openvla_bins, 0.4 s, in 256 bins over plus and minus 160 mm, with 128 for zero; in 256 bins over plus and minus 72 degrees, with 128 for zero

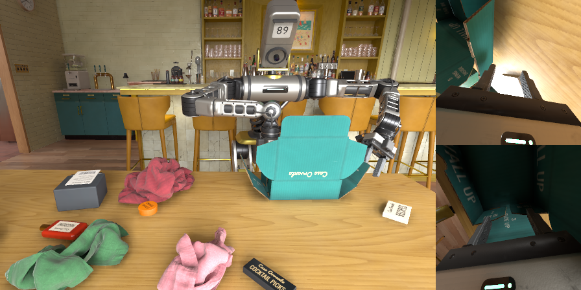R 181 85 836, 1 96 27, 7 27 -96, 76. L 543 85 833, -50 83 -26, 82 54 17, 54. Base. Camera 402, 0 -96 -28

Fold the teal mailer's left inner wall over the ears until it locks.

128 128 128 128 128 128 177 76 108 121 128 128 128 124 128 128 128
